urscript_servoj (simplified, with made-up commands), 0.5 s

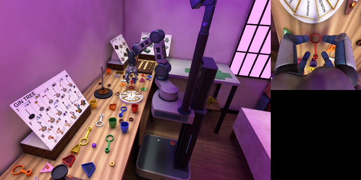R joints 63 -46 10 128 0 42 17, 424 -231 86, 0 0 -100, 83 -55 0, 66, tips 0 -43 157, 42 0 157, 0 42 157, -43 0 157. Torso joints 593. Base. Camera 90 1104 802, 18 -84 -51, -97 -24 4
servoj([1.0909, -0.8048, 0.1765, 2.2308, -0.0044, 0.7365, 0.3050])
rq_move(151)
set_thumb([0.000, -0.043, 0.157])
set_index([0.042, 0.000, 0.157])
set_middle([0.000, 0.042, 0.157])
set_ring([-0.043, 0.000, 0.157])
set_torso([0.593])
set_base([0.000, 0.000, 0.0000])

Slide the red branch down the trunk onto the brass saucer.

servoj([1.0878, -0.8011, 0.2255, 2.2485, -0.0038, 0.6686, 0.3043])
rq_move(150)
set_ring([-0.042, 0.000, 0.157])
